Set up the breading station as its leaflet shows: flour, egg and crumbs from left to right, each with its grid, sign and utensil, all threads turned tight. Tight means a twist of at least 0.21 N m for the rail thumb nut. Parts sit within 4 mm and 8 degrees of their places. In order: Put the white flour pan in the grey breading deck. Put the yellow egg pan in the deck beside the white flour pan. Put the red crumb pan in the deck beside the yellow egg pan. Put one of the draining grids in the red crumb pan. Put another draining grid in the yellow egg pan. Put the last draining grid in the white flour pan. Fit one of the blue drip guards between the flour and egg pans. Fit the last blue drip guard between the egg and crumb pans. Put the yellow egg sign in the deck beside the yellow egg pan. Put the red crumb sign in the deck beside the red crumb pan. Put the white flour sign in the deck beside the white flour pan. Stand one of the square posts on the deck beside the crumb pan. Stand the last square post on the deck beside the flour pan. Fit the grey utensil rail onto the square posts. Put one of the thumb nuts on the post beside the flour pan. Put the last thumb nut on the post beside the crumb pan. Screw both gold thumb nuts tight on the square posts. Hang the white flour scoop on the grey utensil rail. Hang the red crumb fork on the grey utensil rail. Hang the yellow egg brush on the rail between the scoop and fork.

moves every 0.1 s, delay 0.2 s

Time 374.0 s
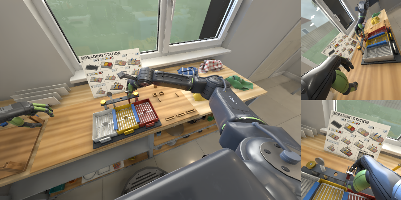C549 R469607365461592490475500597015t515526624i515568626m506543574r490540566l479539560e570570330 L382599313514597520445524420041t515481624i524425625m506425625r490460566l479461559e368558211

R511474507501500497500
R513473514502500495500
R520475524502499493500
R528479534502499492500
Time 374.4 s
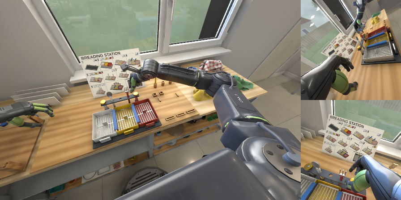C549 R474598367463592490475500597015t515526624i515568626m506544574r490540566l479539560e573565331 L382599313514597520445524420041t515481624i524425625m506425625r490460566l479461559e368558211

R534485540503499491500
R536492542503499491500e504487500
R536496542503500491500e503487500
R536497542503500491500e497491502
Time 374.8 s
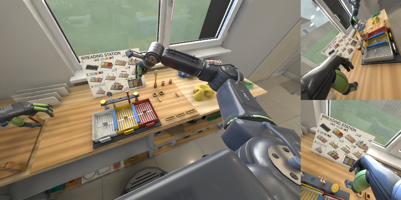C549 R486589381475596492473500596015t515526624i515568626m506544574r490540566l479539560e574559331 L382599313514597520445524420041t515481624i524425625m506425625r490460566l479461559e368558211

R535498541503499491500e495494502
R533499539503499491500
R530500535503500492500
R525500529503500494500
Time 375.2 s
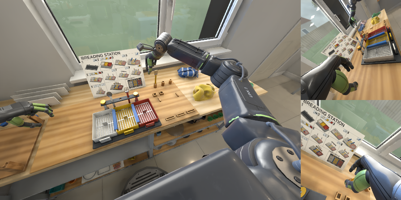C549 R501588399488599495472501596015t515526624i515568626m506544574r490540566l479539560e574554331 L381599313514597520445524420041t515481624i524425625m506425625r490460566l479461559e368558211

R519502521503500495500
R514503513502500496500
R506502505
hold
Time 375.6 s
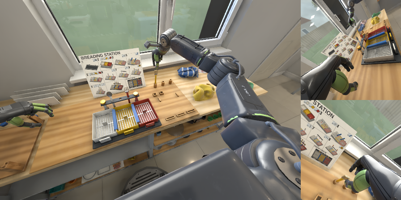C549 R513589412498600498472502596015t515526624i515568626m506544574r490540566l479539560e571553332 L381599313514597520445524420041t515481624i524425625m506425625r490460566l479461559e368558211

R500499499
hold
hold
hold
